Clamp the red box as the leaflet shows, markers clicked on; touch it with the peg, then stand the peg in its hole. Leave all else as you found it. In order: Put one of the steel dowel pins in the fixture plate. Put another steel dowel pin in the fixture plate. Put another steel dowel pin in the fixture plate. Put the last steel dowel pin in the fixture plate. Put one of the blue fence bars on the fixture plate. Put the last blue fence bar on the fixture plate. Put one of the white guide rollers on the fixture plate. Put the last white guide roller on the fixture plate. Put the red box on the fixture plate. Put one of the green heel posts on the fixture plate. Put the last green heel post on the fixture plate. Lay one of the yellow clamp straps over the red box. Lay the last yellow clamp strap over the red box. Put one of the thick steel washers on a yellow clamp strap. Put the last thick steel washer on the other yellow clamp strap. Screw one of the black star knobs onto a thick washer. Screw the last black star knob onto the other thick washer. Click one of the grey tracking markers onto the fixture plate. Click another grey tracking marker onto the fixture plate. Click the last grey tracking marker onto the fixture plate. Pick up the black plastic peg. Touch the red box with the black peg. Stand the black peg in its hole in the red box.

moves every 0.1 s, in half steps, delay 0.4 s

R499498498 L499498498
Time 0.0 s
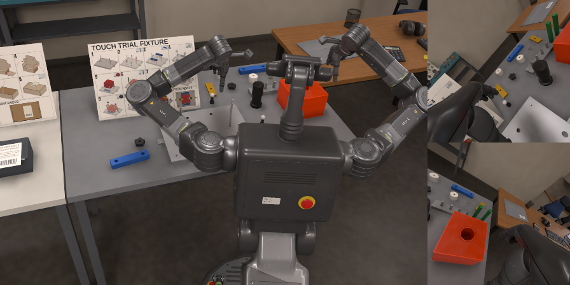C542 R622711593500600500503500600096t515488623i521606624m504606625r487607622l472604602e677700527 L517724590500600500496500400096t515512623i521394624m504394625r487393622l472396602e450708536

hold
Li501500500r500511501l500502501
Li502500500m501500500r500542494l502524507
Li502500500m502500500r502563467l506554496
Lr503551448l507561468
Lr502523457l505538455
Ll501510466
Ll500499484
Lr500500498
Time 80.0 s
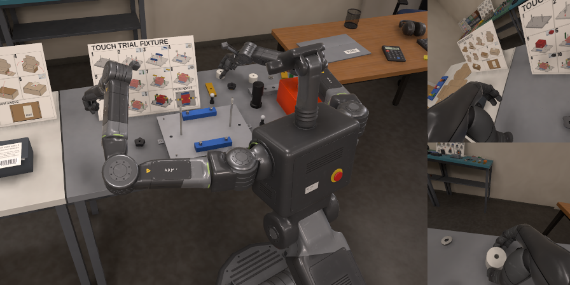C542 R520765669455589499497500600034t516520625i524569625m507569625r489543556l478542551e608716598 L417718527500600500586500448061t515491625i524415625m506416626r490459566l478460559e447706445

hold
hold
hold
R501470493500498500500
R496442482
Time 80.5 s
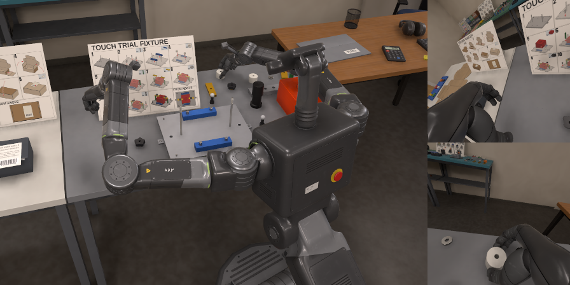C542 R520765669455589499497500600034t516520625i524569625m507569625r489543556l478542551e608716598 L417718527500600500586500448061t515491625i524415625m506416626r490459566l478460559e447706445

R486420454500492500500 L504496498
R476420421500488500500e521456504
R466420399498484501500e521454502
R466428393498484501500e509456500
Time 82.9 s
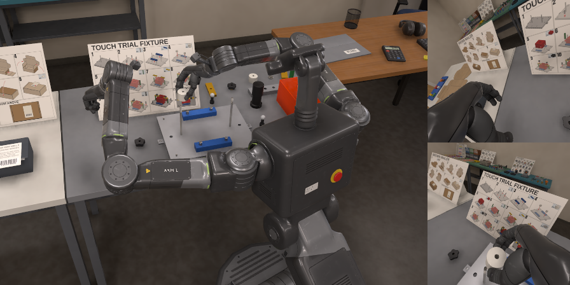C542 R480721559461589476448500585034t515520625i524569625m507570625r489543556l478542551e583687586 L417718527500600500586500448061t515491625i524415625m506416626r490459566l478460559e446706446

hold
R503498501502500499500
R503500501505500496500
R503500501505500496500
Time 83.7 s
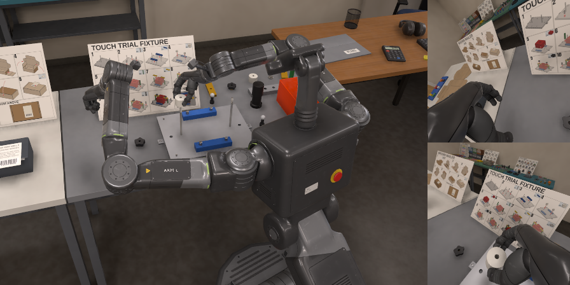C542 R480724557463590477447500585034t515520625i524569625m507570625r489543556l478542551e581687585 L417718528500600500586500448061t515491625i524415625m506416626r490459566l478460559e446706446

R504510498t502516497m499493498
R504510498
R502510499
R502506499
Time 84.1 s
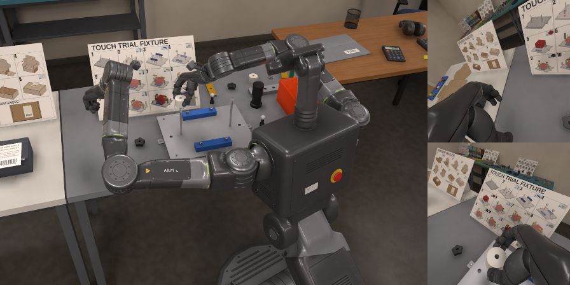C542 R480725558464591478447499585034t515520625i524569625m507570625r489543556l478542551e581688585 L417718527500600500586500448061t515491625i524415625m506416626r490459566l478460559e446706446

hold
hold
R504518498e498506501
R504538498e496512502
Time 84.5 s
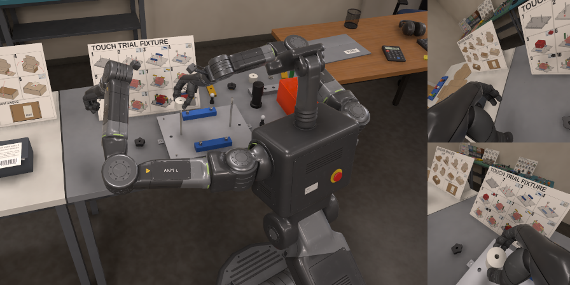C542 R480727558464591478447499585034t515520625i524569625m506569625r489543556l478542551e581689585 L417718528500600500586500448061t515491625i524415625m506416626r490459566l478460559e446706446

R504554500
R503558501
R503562501
R502560499
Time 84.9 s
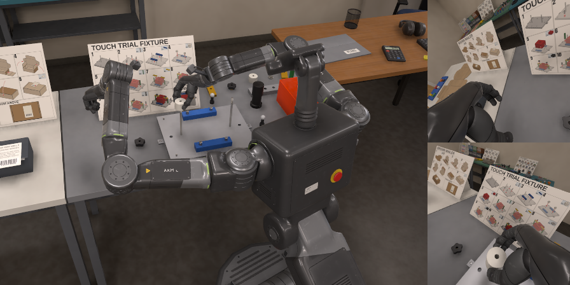C542 R480730557464591478447499585034t515520625i524569625m506569625r489543556l478542551e581690585 L417718527500600500586500448061t515491625i524415625m506416626r490459566l478460559e446706446

R504560498
R504558498e495530502
R504560498e494528501
R504558498
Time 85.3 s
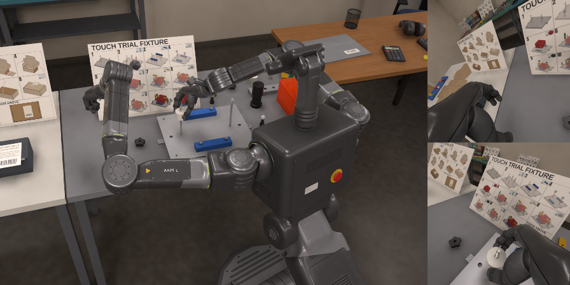C542 R480742558464591478447499585034t515520625i524569625m506569625r489543556l478542551e580697587 L417718528500600500586500448061t515491625i524415625m506416626r490459566l478460559e446706446

R504544498
R503528501
R502512499
R502502499
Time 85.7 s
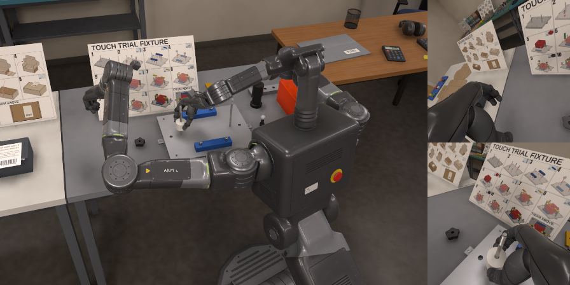C542 R480755558464591478447499585034t515520625i524569625m506569625r489543556l478542551e579703587 L417718528500600500586500448061t515491625i524415625m506416626r490459566l478460559e446706446

hold
hold
hold
hold
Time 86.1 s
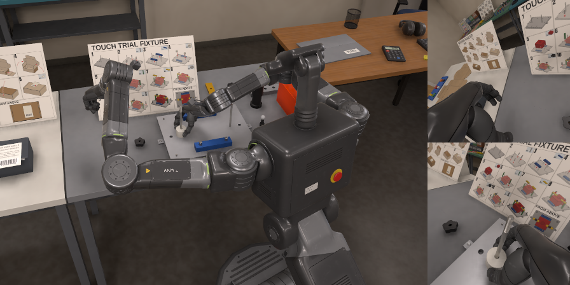C542 R480760558464591478447499585034t515520625i524569625m506569625r489543556l478542551e579706587 L417718528500600500586500448061t515491625i524415625m506416626r490459566l478460559e446706446

R503498501
hold
hold
Rt500516497
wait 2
Rt500508499i499496499m500496499
R504494500t501500500i500500501m500499500
Rt501499500i500501500m500501500
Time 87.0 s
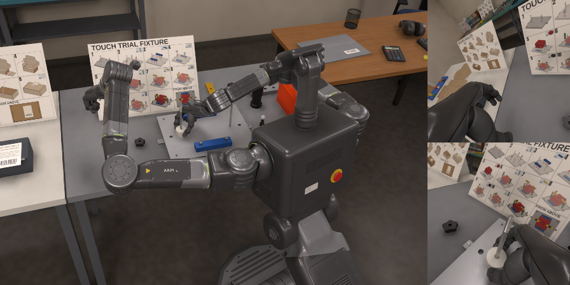C542 R480760558464591478447499585034t515520625i524569625m506569625r489543556l478542551e579706587 L417718528500600500586500448061t515491625i524415625m506416626r490459566l478460559e446706446

R504492500t500499500i500502500m500502500
R511474504t500498500m500502500
R521452513t500498500i500503500m500503500
R532434523t500493500i500510500m500509500r500498503l501498502e535460515
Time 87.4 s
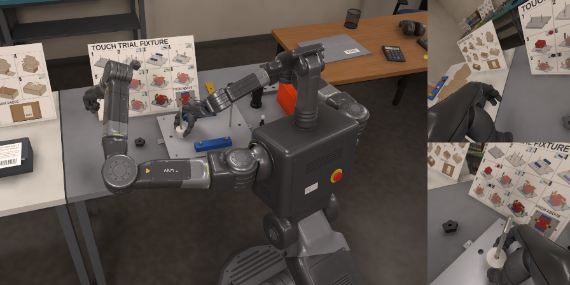C542 R480760558464591478447499585037t516518625i524570626m506570626r489543556l478542551e579706588 L417718528500600500586500448061t515491625i524415625m506416626r490459566l478460559e446706446

R542436536500502500500t500490500i500513500m500512500r500499503l501497503e545456517
R554452564500504500500t500493500r500498506l500498505
R568476590498506501500l500499504
R577492606498508501500e602508538
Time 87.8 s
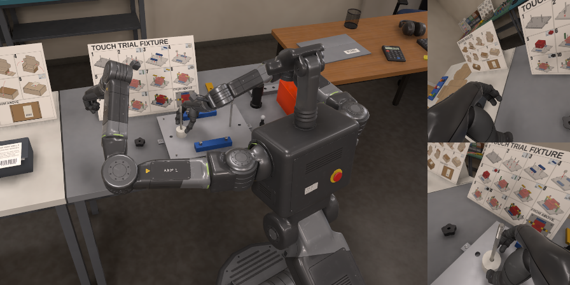C542 R483753560464591478447499585045t515515625i524575626m506575626r490543556l478541552e583702589 L417718528500600500586500448061t515491625i524415625m506416626r490459566l478460559e446706446

R581498609499508503500r500500502l501500502e605504530
R581498609500508500500r500500502l501500502
R581498609500508500500
R580498607500508500500r500500502l500500502
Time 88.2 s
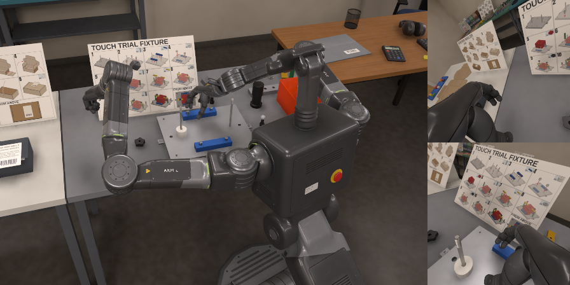C542 R493746573463590479450499586061t515508625i524585626m506584626r490541562l478539556e594698594 L417718527500600500586500448061t515491625i524415625m506416626r490459566l478460559e446706446

R580498607498508501500e593506503
R578498608498508501500e584504498
R578498608501508502500r500499501e578504494
R581500609501508502500
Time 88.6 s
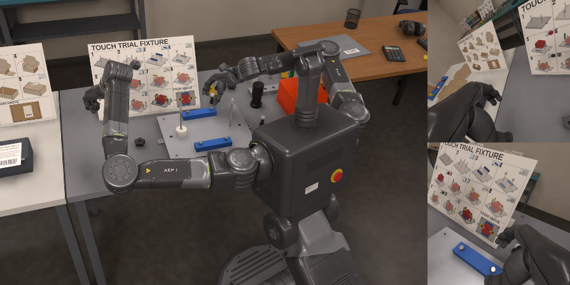C542 R511746598461590481455499589061t515508625i524585626m506584626r490541564l479539559e620701599 L417718527500600500586500448061t515491625i524415625m506416626r490459566l478460559e446706446

R580498607500508500500
R581498609500508500500
R581498609500508500500
R581498609499508503500e535506491
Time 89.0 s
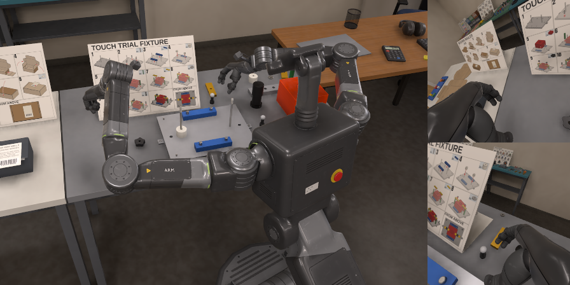C542 R527746620459590483460499592061t515508625i524585626m506584626r490540566l478539560e636702598 L417718528500600500586500448061t515491625i524415625m506416626r490459566l478460559e446706445

R578498608499508503500
R576512604501508502500
R571530596500508500500
R553548571500506500500
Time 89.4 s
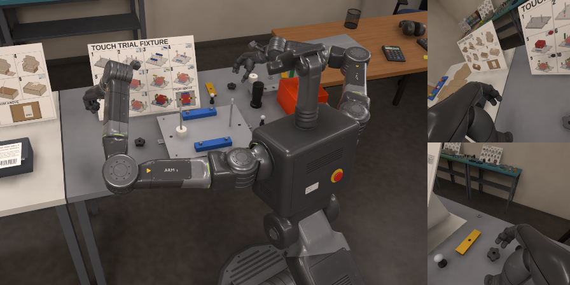C542 R543747641458589484465500594061t515508625i524585626m506584626r490540566l478539560e646705596 L417718528500600500586500448061t515491625i524415625m506416626r490459566l478460559e446706445

R532552543
R514536518502502499500
hold
R501498497
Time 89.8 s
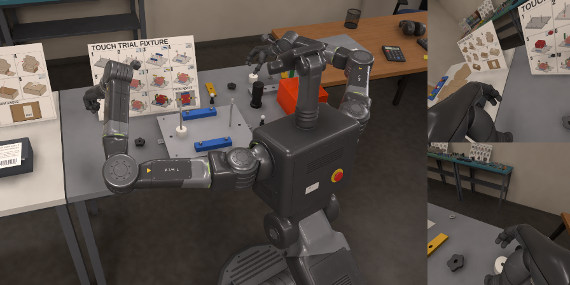C542 R556752660457589485469501595061t515508625i524585626m506584626r490540566l478539560e648708596 L417718528500600500586500448061t515491625i524415625m506416626r490459566l478460559e447706445

hold
hold
hold
hold
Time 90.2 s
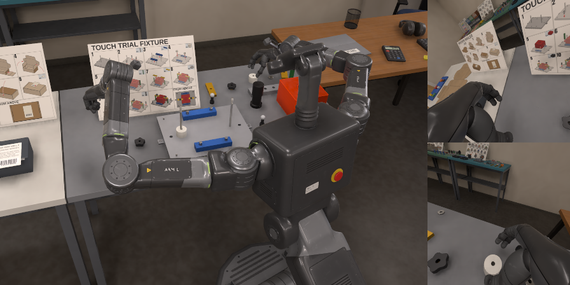C542 R558757663457589486470500595061t515508625i524585626m506584626r490540566l478539560e648711596 L417718528500600500586500448061t515491625i524415625m506416626r490459566l478460559e447706445

R499498498
hold
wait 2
R500510496t500504500i500496500m501495500
R500524496499500503500
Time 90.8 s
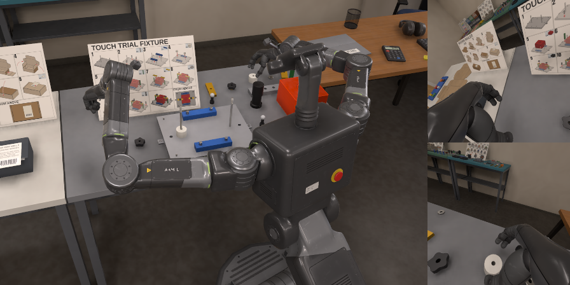C542 R558757663457589487470500595061t515508625i524585626m506584626r490540566l478539560e647711596 L417718528500600500586500448061t515491625i524415625m506416626r490459566l478460559e447706445

R500534496m500495500
R501532497t500504500i500495500m500495500e498506501
R501526497i500495500m500495500
R501516497t500504500i500494500m500495500
Rt499504500i500494500m500494500
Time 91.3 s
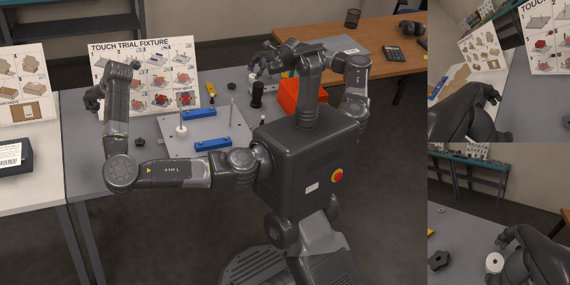C542 R557761662456589486470500595054t515512625i524581626m507579626r490540566l478539560e648713596 L417718528500600500586500448061t515491625i524415625m506416626r490459566l478460559e447706445

Rt499504500i500493500m500494500
R502498499t500505500i500493500m500494500
Rt500506500i500493500m500494500
Rt500501499i500493499m500500499
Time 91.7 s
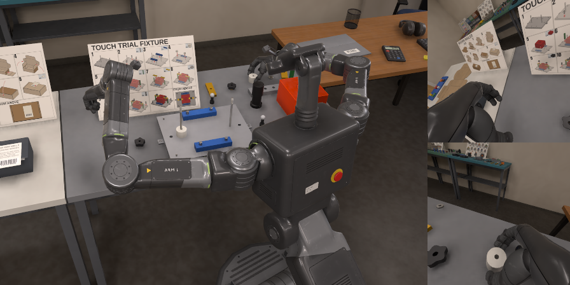C542 R557765662456589486470500595043t515516625i524574626m506573626r490540566l478539560e647713596 L417718528500600500586500448061t515491625i524415625m506416626r490459566l478460559e446706446

Rt500506499i499496499m500497499
Rt501513498i499495499m500495498r500500497l501501498
Rt501516497i499495498m500494498
Rt501513498i499496499m500495499r500500497l501501497
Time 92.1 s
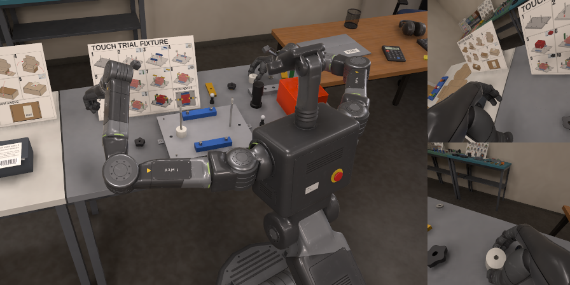C542 R557765662456589486470500595036t515517625i524568626m506569626r490540566l478539560e647713596 L417718528500600500586500448061t515491625i524415625m506416626r490459566l478460559e446706446

Ri499495498r500500497l501500497
Rt501511498m499495498
Rm499494498r500500497l500500498
Rt501512498i499494499r500501497l500500498
